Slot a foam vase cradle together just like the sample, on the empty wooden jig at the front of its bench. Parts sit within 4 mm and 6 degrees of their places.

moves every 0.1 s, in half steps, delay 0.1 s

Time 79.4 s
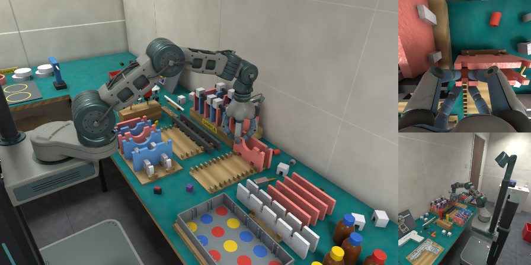C532 R538653490500600500478500403029t500476657i524500657m500524657r476500658e475567463

Rt500504500i495500500m500495500r505500500
Rt500505500i498500500m500495500r506500500
Rt500501500m500499499r502500499
Rt500502498i494500497m500495497r506500497
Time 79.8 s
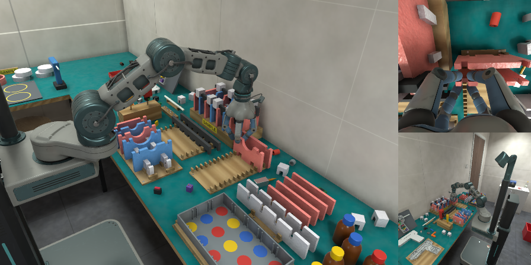C532 R538653490500600500478500403020t500480658i520500658m500520658r480500658e475567463

Rt500505497i489500495m500491495r510500495
R500496500r509500495
R500474500i491500496r508500496
R497448500500498500500
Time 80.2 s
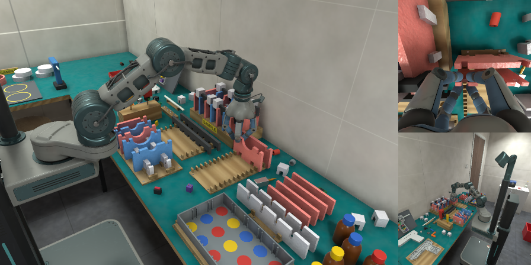C532 R538652490500600500478500403016t500482656i518500657m500517656r483500657e475567463

R489428499500486500500r506500497
R476424496500474500500m500494498
R457434492500466500500
R437448487498464501500
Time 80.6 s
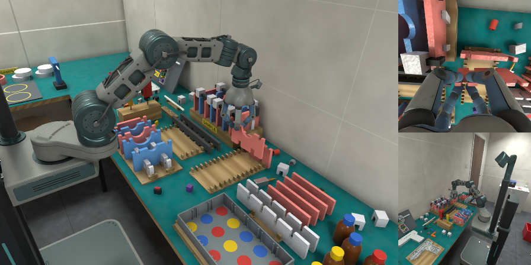C532 R535637490500600500490500400015t500482656i517500657m500517656r484500656e471561461

R426462486498464501500
R419472487500464500500
R415482485501464502500e437464459
R415488485500464503500e438470460
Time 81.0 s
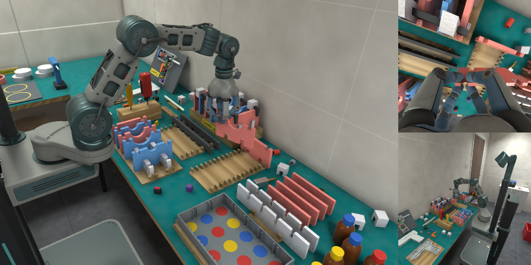C532 R519630487501600500517500402015t500482656i517500657m500516656r484500656e458550455

R415494485500464503500e441472463
R416496486500462503500
R415498485498464501500m501494497r505500498
R415498485500464500500
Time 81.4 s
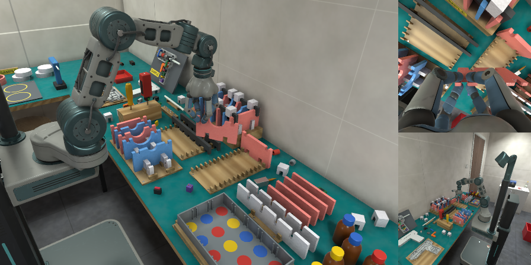C532 R500628484501600500544500410015t500482656i517500657m500516656r484500656e444544446

R415498485501464502500
R415496485500464503500
R416498486500464503500
R415498485498464501500
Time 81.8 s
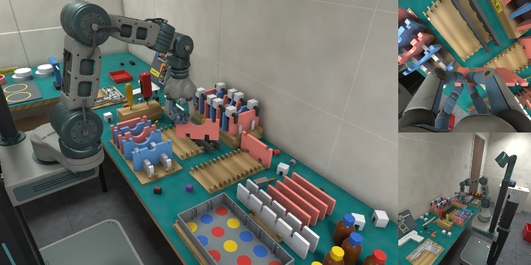C532 R482628480501600500566500425015t500482656i517500657m500516656r483500656e431539438

R416498484498464501500
R415496485500464503500
R416498486500464503500
R415498485500462503500
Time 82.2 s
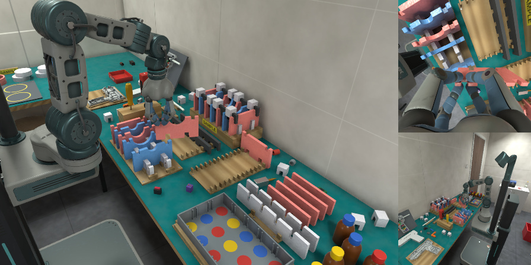C532 R464628477501600500584499445015t500482656i517500657m500516656r483500656e419536429

R415498485500462503500
R416500486501464502500
R425516487500468500500
R437534490498472501500i493499496m501495497r504499498
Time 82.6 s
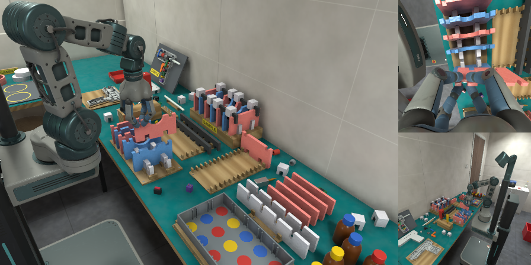C532 R446628474501600501595499470015t500482656i517500657m500516656r483500656e410536418

R465548495500482503500e498496507
R487554497e502494527
R497538500e503498526
R501518502
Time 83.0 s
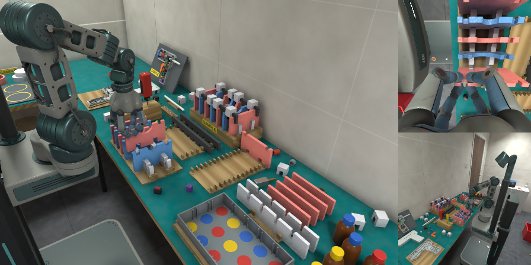C532 R439638473500600500598500480015t500482656i517500656m500517656r483500656e409536417

hold
R500500500500500500500
hold
hold
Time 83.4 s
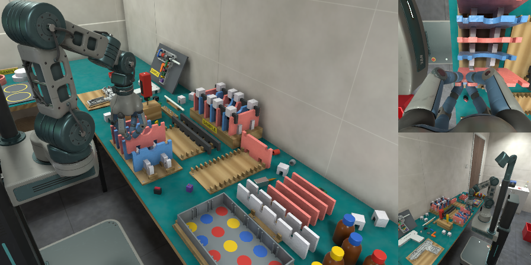C532 R439639473500600500598500480015t500482656i517500656m500517656r483500656e410536419

hold
R503518500t500504498i493499497m501495498r504499498
R504538499
R504544499498500501500i493499497m501495498r504499498
R502538499i493499496m501495497r504499498e509502529
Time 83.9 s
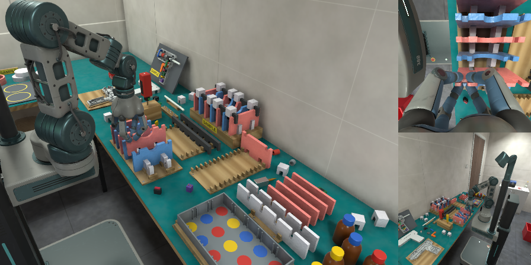C532 R440643473500600500598500480015t500483656i517500656m500517656r483500656e411536422

R500532500i493499496m501494497r504499498e503504523
R497526500i493499496m501494497r504499498e502504519
R500524500i493499497m501495498r504499498e506504516
R502522499i493499497m501495498r504499498e504504515
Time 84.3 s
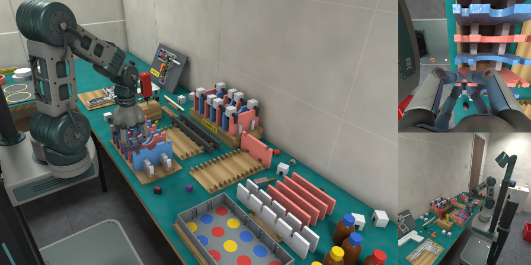C532 R440650473499600499598501480015t500483656i517500656m500517656r483500656e413537427

R500514500i493499497m501495498r504499498
Ri493499497m501495498r504499498
R500504500i493499497m501495498r504499499
Ri493499497m501495498r504499499
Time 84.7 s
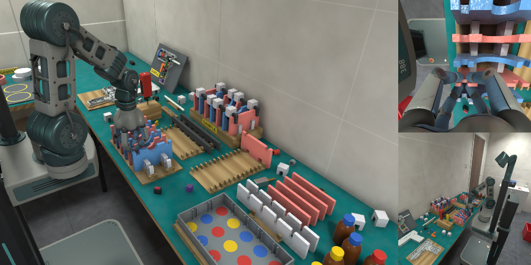C532 R440653473500600500598500480015t500483656i517500656m500517656r483500656e414537429

Rt500503499i495499498m501496499r503499499
Rt500501499i498500499m500499499r501500499
Rt500499500i501500500m500501500r499500500
Rt500497500i503500500m500503500r497500500
Rt500495500i505500500m500505500r495500500
Rt500491501i509500501m500510501r490500501
Rt500490502i510500501m500511501r490500501
Rt500494501i507500501m500507501r494500501
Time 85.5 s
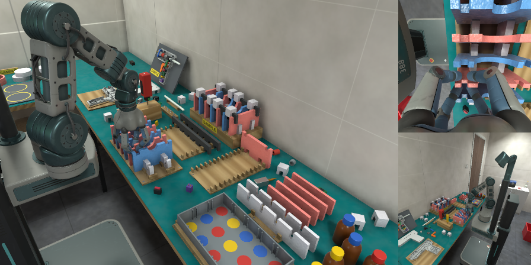C532 R440654473499600499598500480025t500477656i522500656m500522656r478500656e414537429

R500496500t500498501i503500501m500502501
R500478500500498500500
R506458501500496500500
R528448505500486500500
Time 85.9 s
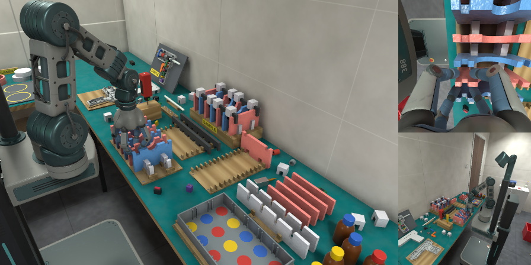C532 R440650473499600500598500481037t500472658i528500658m500528658r472500657e412537426

R551452512500474500500
R574466517500466500500
R586480520500464500500
R592490520500462500500
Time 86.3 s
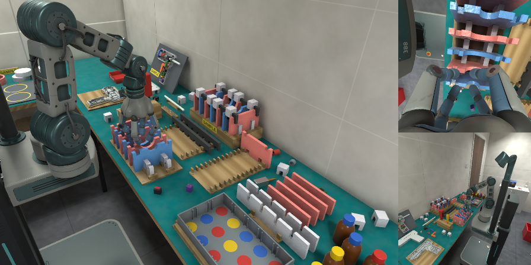C532 R450642475499600500600501497037t500472658i528500658m500528658r472500657e414537427

R595492520499462498500
R595492520499464498500
R592492520499464498500
R592492520502464499500
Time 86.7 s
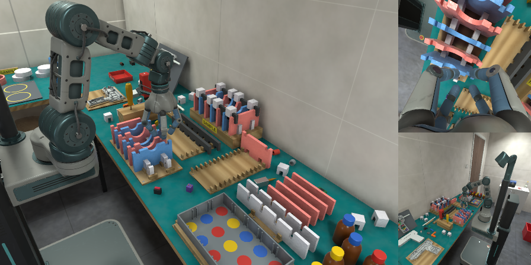C532 R470640479499600499597501525037t500472658i528500658m500528658r472500657e426539435

R592490520502462499500
R592492520500462497500
R592492520500464497500e557530531
R592492520500464497500
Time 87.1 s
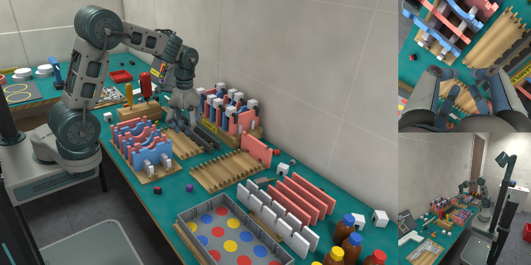C532 R489638483499600500586501551037t500472658i528500658m500528658r472500657e438543443

R593490519502464499500
R593492522500464500500
R593492522499464498500
R592492520500462497500
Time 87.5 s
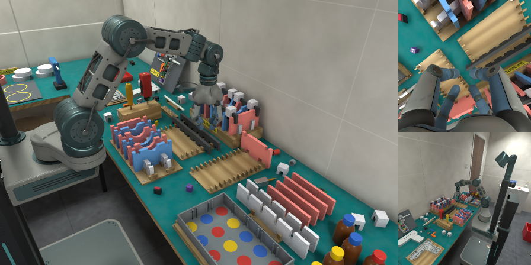C532 R510636488499600500570501572037t500472658i528500658m500528658r472500657e452550450

R592492520500462497500
R592496520500464497500
R592500523500464497500
R590514521502464499500
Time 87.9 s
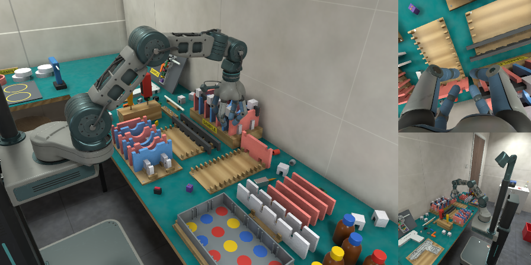C532 R529634492499600500547500588037t500472658i528500658m500528658r472500657e466559459

R581530519500466500500
R554546512499472498500
R528550508500480497500
R510534502500490497500
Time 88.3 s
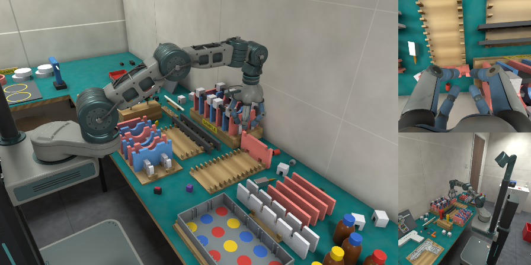C532 R545640496498600500524501597037t500472658i528500658m500528658r472500657e479573468

R503516500
hold
hold
hold
